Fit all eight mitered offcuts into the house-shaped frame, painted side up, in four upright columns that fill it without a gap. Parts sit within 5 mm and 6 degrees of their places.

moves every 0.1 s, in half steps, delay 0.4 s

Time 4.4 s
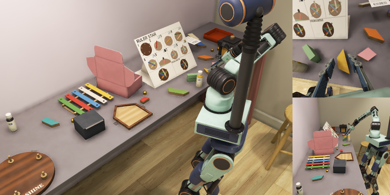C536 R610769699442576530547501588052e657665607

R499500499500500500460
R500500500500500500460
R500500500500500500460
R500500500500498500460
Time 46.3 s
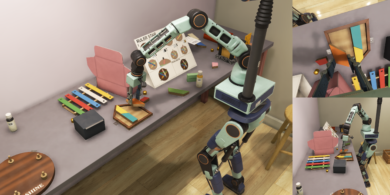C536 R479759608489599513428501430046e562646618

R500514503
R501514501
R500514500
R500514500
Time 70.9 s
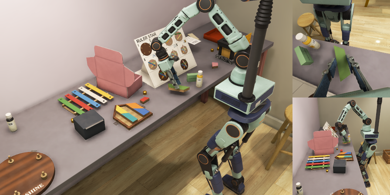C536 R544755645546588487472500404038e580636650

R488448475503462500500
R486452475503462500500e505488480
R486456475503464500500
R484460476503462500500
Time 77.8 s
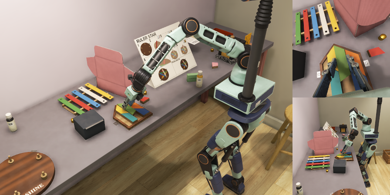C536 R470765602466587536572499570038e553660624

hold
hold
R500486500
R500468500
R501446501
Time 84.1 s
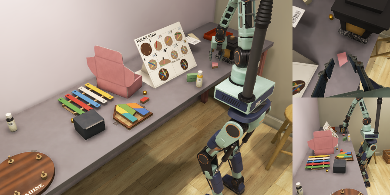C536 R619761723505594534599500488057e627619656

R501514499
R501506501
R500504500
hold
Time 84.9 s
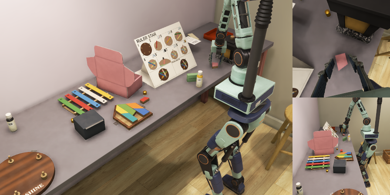C536 R620768725505594534599500486057e618624662

R500500500500500500460
R500500500500500500460
hold
hold
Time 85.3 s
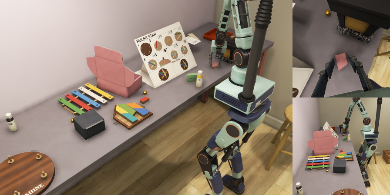C536 R620768725505594534599500486044e618623662

hold
R500488500
R499470499
R493452490500504500500
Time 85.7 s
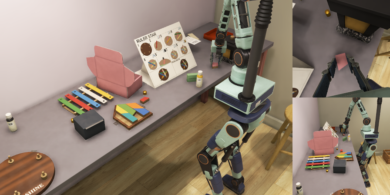C536 R620768725505594534599500486039e618623662

R483442480500510500500
R463438461499518499500
R446444444497524497500
R436452434497530497500
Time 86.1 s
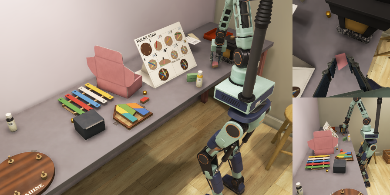C536 R620765725505594534599500486039e623622660

R431458430499532499500
R430462429499532499500
R429468427496532499500
R429472427496534499500
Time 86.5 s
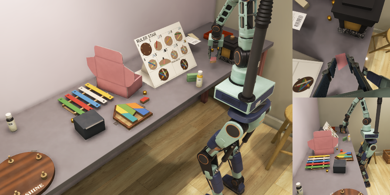C536 R610751715511594532596499471039e625615642

R426474427496534499500
R424476426496534499500
R427478426496536499500
R426478424497536500500
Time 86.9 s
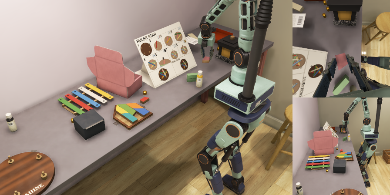C536 R595743700520594528586497449039e623614635

R426480424497536500500
R424484426496536499500
R424486426496536499500
R426486427496536499500
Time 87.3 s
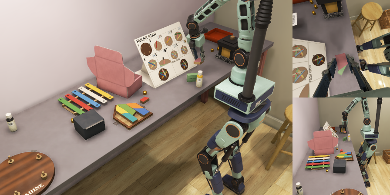C536 R581737686527594522572496431039e619614635

R426486424496536499500
R426490424496534499500
R427492426496534501500
R427492426496536501500
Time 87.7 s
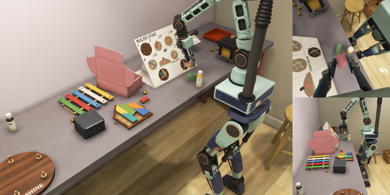C536 R562733668533594512548494412039e607618640

R427492423496538501500
R424496423497536500500
R426496422497536500500
R427498423496536501500
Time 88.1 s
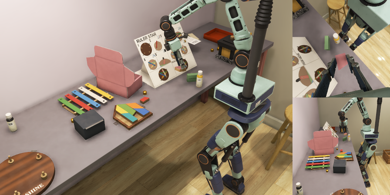C536 R546730652535594501523492403039e596622642

R427500426496536501500
R427502426496538501500
R426504424496538501500
R427508423496536501500
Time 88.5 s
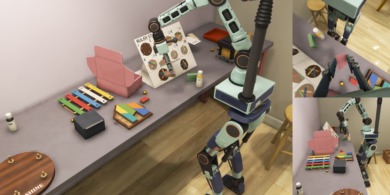C536 R529729635534593490496491400039e584629641

R427510423496536501500e459534488
R427514423497536503500
R427518426497536503500
R429524424496536504500
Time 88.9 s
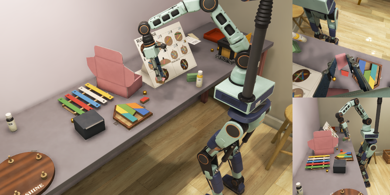C536 R515730620531593480472489405039e576634639

R430532429496536504500
R439550437497532503500
R449566450499526501500
R471572472
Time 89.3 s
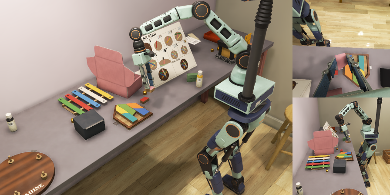C536 R497734601522593471445487418039e564645633

R490570493499504504500
R500556503
R500536503
R501522501
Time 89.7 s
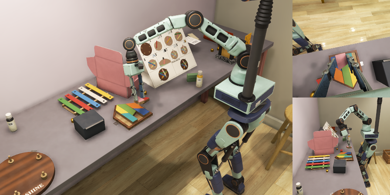C536 R485745588515593466429486431039e556654627

R501512501
hold
R499502501
hold
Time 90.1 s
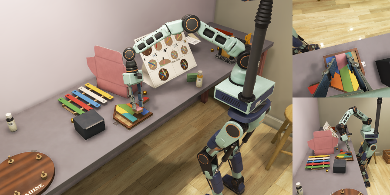C536 R485756588513593465429484432039e555657628

hold
hold
R501506496501500499500
R503512494503500497500
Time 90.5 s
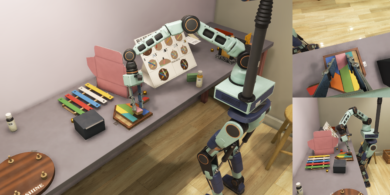C536 R485757589513593465429485431039e555658628

R503516494503500497500
R501514496
R501516499501498499500
R500514500
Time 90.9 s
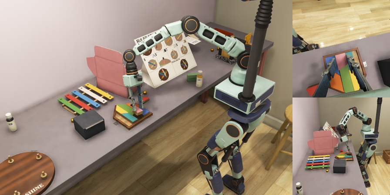C536 R485759588514593466429486431039e554658627

R501510501501500499500
hold
R500504500507500493500
R496506499513500487500
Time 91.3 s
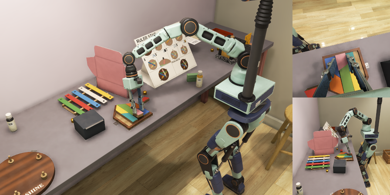C536 R485762587516593467429488430039e553661626

R491512494514500486500
R491512497511500489500
R496512499506500494500
R500512500
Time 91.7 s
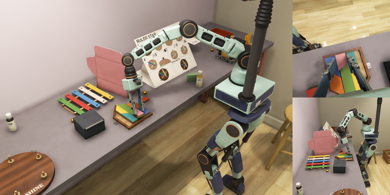C536 R485763588519594471429493430039e552662625

R500508500
R500504500500500500510
R500502500500500500507
hold
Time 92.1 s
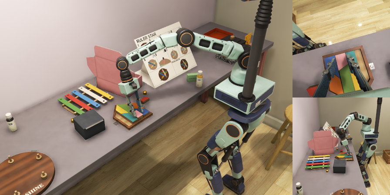C536 R484765587526594477428502430039e548671619

hold
hold
hold
R500486500
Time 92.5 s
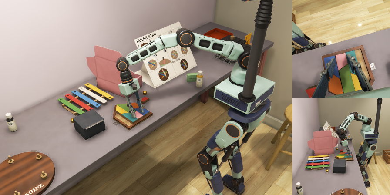C536 R484766587525594477428502430046e548672619

R500470500
R500448503
R502432510501498501500
R503416520501494501500
R502404530501492501500
R502402538503490503500
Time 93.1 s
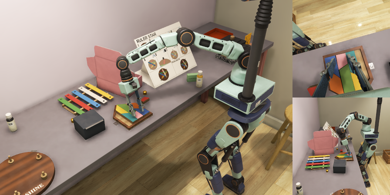C536 R484762587525594477428502430046e549668619

R503408545503488506500
R506410554504486510500
R508416561504484513500
R508418566504484516500
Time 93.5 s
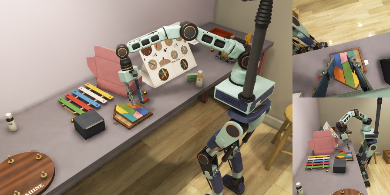C536 R484742592525595479431502427046e553660621

R508424569507484518500
R509428573509482523500
R512434576510480527500
R512442576512480528500
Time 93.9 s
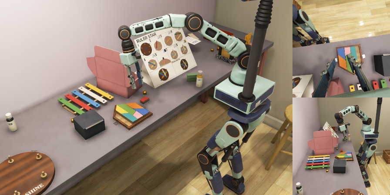C536 R486723604519597484440498420046e561647625

R512448573512480528500
R512456571513482527500
R513462572516482527500
R513466572516480527500
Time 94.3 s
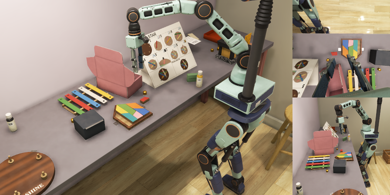C536 R488708621502600491452494413046e576632630

R513468572517480525500
R515472573519482524500
R516476575521482521500
R518478582523480520500
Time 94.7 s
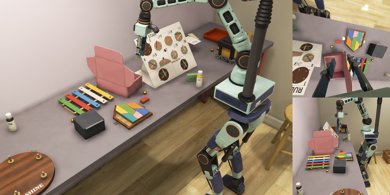C536 R491699636482598500467494406046e593622632

R519482586524478515500
R521486585523480511500
R519490578521482507500
R516494563517486503500
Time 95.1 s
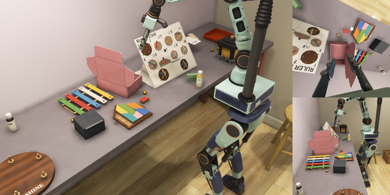C536 R494693653465593510482504402046e607616631

R512498548514490500500
R507500530510494498500
R504498516504496499500
hold
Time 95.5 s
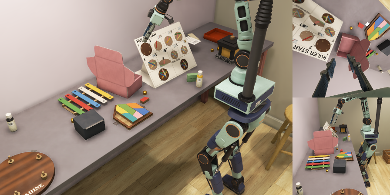C536 R499690670456588518496518402046e613614631

hold
R500502500
hold
hold
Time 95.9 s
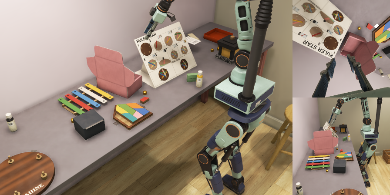C536 R501690676455587521501523403046e613614631

hold
B501499500
B504495500
B508489500
B512482500
B515477500
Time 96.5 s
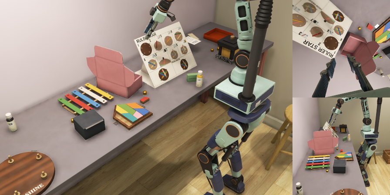C536 R501690676456587521501523403046e613614631

B518473500
B521470500
B523467501
B524465501
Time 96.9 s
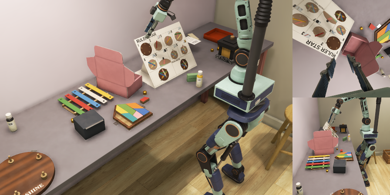C536 R502690683456587521501524403046e615614640

B524464500
B523466500
B522467500
B521469500
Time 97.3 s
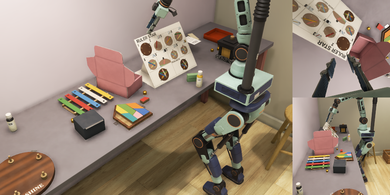C536 R505690699456587521501524403046e618614657

B519473500
B516478500
B512482500
B508487500
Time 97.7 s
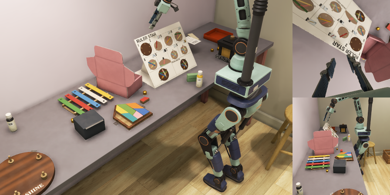C536 R509690717456587520501523403046e622614674

B504493500
hold
hold
hold
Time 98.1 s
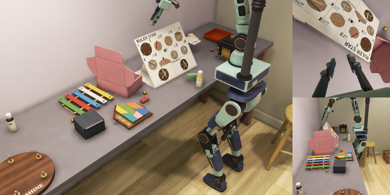C536 R510690727456587520501523403046e623614682

hold
R500502514499498499500
R500504528499494499500
R502516549497488497500
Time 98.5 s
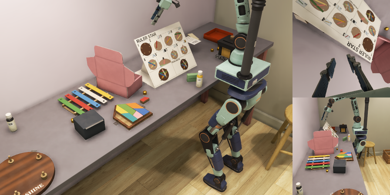C536 R511690729455587520501523403046e624614684

R505526566497484494500
R505540583496482493500
R505548592496480493500
R508552595496478493500
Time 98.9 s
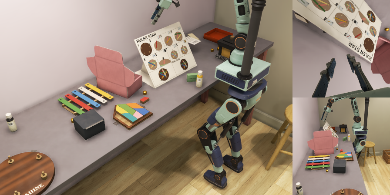C536 R511691733456588518505522403046e622615688

R512554593499478493500
R515558590499478493500
R516558586497478492500
R521562587497478492500
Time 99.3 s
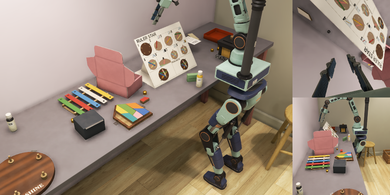C536 R512698748458590510518519403046e616619698

R525564583500478492500
R530566580500478492500
R536568577500476492500
R540570576500476492500
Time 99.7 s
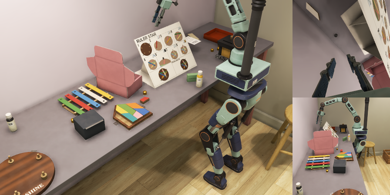C536 R516713770464593499538513408046e609633720

R545568572501478490500
R547572566501478490500
R550574563501478490500
R554576559501478490500
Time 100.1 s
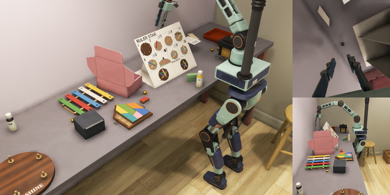C536 R523725786471595492553509415046e606644731

R553574555503480491500
R547566546504484493500
R540558539504486493500
R527542527503490494500
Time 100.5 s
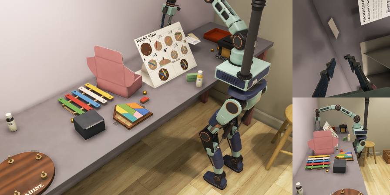C536 R533741800480597487567504426046e603661742

R516530515501494496500
R509518508501496499500
R504510504
hold
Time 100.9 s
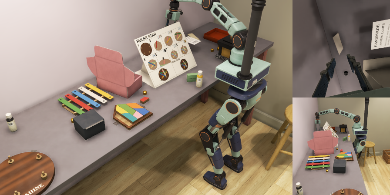C536 R545757811488598486577501437046e602677749

hold
R500500500
hold
hold
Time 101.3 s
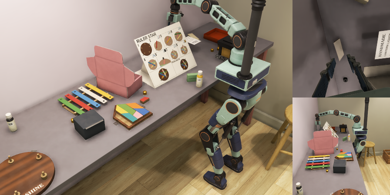C536 R546760813489598486579500439046e602679750

hold
R500508500
R500518503
R501528504500502497500
R501532504
R501530501
R501522501
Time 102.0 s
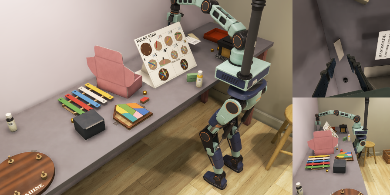C536 R546761813489598486579500439046e602680750

R501516501
R499508501
R500502500
hold
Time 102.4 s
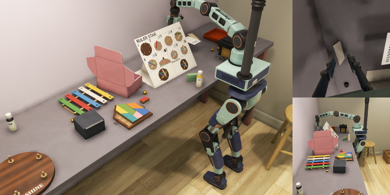C536 R547768813490599486578499438046e602684751

R500500500
R499500501500500500460
R500500500500500500460
R500500500500500500460
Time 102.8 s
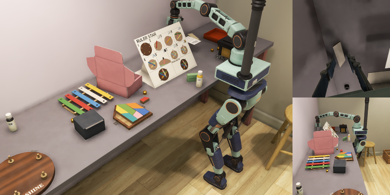C536 R547769813490599487578499438046e602685751

R500500500500500500466
hold
hold
hold
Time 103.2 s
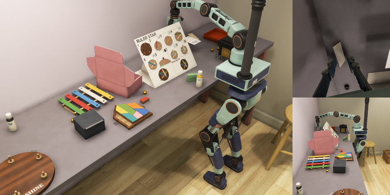C536 R547769813490599487578499438029e602685751

hold
R500486500
R500468500
R500446497
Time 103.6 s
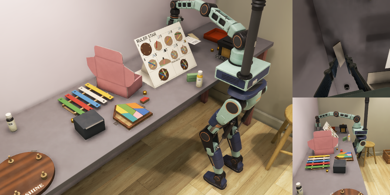C536 R547769813490599487578499438028e601685751

R497428494500502500500
R493410487500506500500
R486400478500508500500
R481398468501510501500
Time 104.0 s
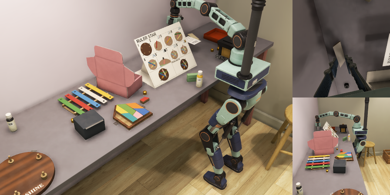C536 R547765813490599487578499438028e602681750

R477402461503514503500
R474404455504518504500
R471408449506520506500
R468414444507524507500
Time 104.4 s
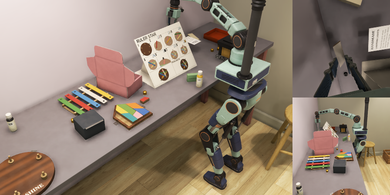C536 R544745810489599488575500434028e603668746

R465416438510526510500
R465420432513526513500
R467426431513526515500
R465432430512528520500
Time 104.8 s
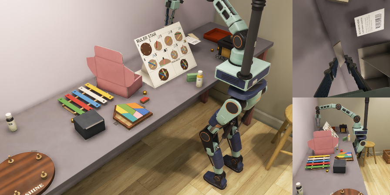C536 R538724800484599495565506424028e606648735

R465436430510528521500
R467440425507528521500
R467444423506528523500
R467448420502526524500
